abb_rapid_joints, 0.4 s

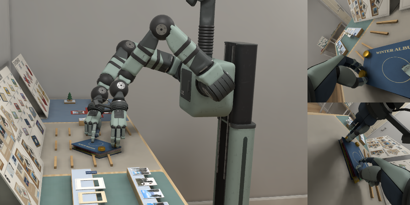R joints 112 1 45 84 0 -7 -61, 524 131 14, 7 19 -98, 34 92 21, 0, tips 28 66 79, 24 94 101, 5 34 54, -8 31 49. L joints 139 -5 19 112 51 -26 79, 458 248 36, 1 -1 -100, -9 -100 0, 18, tips 13 -24 105, 21 -54 106, 5 -54 106, -8 -34 55. Torso joints 607. Base. Camera 655 1667 469, -22 -96 -19, -97 22 3
T_ROB_R: MoveAbsJ [112.1,1.0,45.1,83.6,0.3,-7.3,-61.2], vmax, fine, tool0;
T_ROB_R: g_MoveTo 0.0;
T_ROB_R: Set_thumb [27.8,66.0,79.4];
T_ROB_R: Set_index [24.5,94.3,100.8];
T_ROB_R: Set_middle [4.6,33.5,53.8];
T_ROB_R: Set_ring [-8.4,31.4,49.4];
T_ROB_L: MoveAbsJ [139.1,-5.0,18.6,111.8,50.5,-25.5,78.8], vmax, fine, tool0;
T_ROB_L: g_MoveTo 17.6;
T_ROB_L: Set_thumb [12.7,-23.7,105.1];
T_ROB_L: Set_index [20.8,-53.8,105.7];
T_ROB_L: Set_middle [4.7,-54.0,105.8];
T_ROB_L: Set_ring [-8.4,-33.6,55.4];
Set_torso [606.8];
Set_base [0.0,0.0,0.0];

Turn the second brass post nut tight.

T_ROB_R: MoveAbsJ [111.9,0.0,44.8,82.8,1.4,-7.9,-60.8], vmax, fine, tool0;
T_ROB_R: Set_thumb [27.2,66.7,79.6];
T_ROB_R: Set_index [24.2,91.6,101.9];
T_ROB_R: Set_middle [4.6,33.5,53.7];
T_ROB_R: Set_ring [-8.4,31.4,49.3];
T_ROB_L: MoveAbsJ [141.1,-3.9,18.0,116.9,47.2,-16.6,72.8], vmax, fine, tool0;
T_ROB_L: g_MoveTo 0.0;
T_ROB_L: Set_thumb [16.2,-58.8,88.4];
T_ROB_L: Set_index [17.2,-34.9,98.1];
T_ROB_L: Set_middle [4.7,-36.2,96.8];
T_ROB_L: Set_ring [-8.4,-33.7,52.0];
Set_base [0.0,-0.1,0.0];
